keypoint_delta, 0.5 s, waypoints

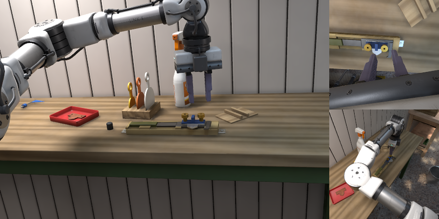R 62 303 889, 0 100 0, 100 0 9, 32. Base. Camera 401, -3 35 94, 100 9 0

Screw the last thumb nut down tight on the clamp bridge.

R469431477463500497537501503 B500500500
